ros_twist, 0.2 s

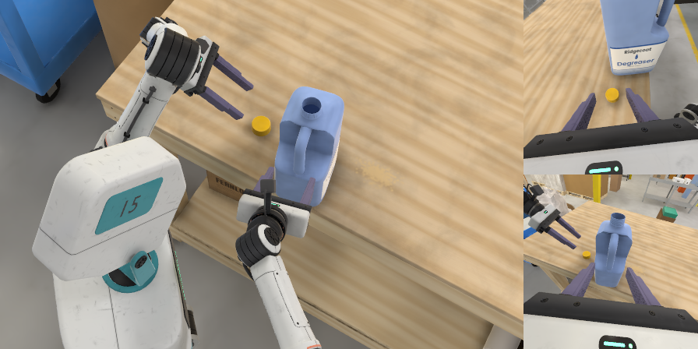R 403 138 240, 42 70 -57, 86 -51 0, 74. L 367 435 107, 61 -35 -71, -50 -87 0, 72. Camera 205 -504 1552, 10 45 -89, 97 -24 -1

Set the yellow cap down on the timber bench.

right_twist: {linear: {x: 0.000, y: 0.000, z: 0.000}, angular: {x: 0.00, y: 0.00, z: 0.00}}
right_gripper: {position: 0.074}
left_twist: {linear: {x: -0.010, y: 0.004, z: 0.029}, angular: {x: 0.00, y: 0.00, z: 0.00}}
left_gripper: {position: 0.072}
